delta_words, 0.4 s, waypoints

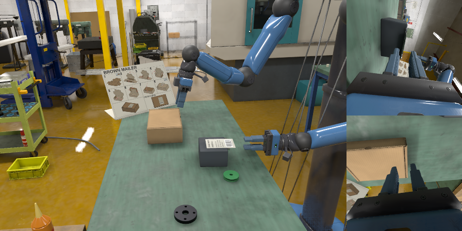R 13 422 1157, -24 97 -4, 16 0 -99, 30. L 279 541 980, -100 0 3, 0 -100 0, 25. Base. Camera 616, -1 38 92, 100 4 0

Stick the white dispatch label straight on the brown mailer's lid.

R right 0 L left 57 down 1 away 3 B500500500
